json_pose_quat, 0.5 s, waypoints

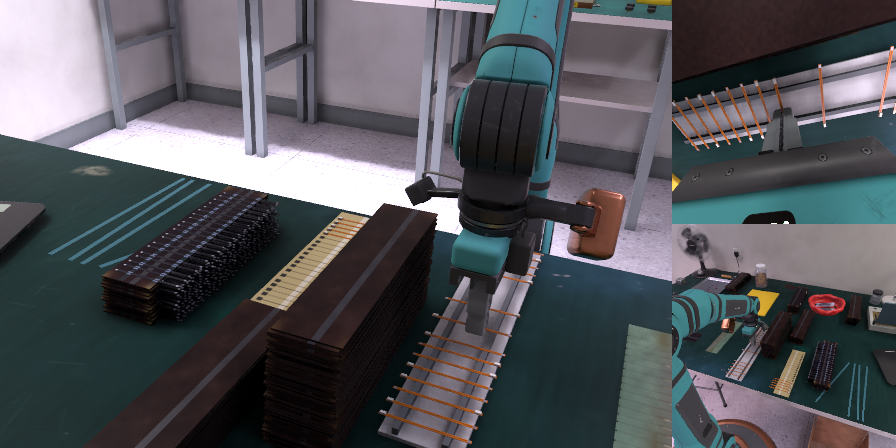R 541 23 32, 0 0 -100, -100 6 0, 2. Camera 1165 100 470, -82 -33 -47, -37 93 1
{"arm": {"position": [0.541, 0.023, 0.032], "rotation": [0.001, 0.687, -0.727, -0.001], "gripper": 0.002}}

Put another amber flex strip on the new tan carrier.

{"arm": {"position": [0.456, 0.021, 0.062], "rotation": [0.000, 0.686, -0.727, -0.001], "gripper": 0.000}}
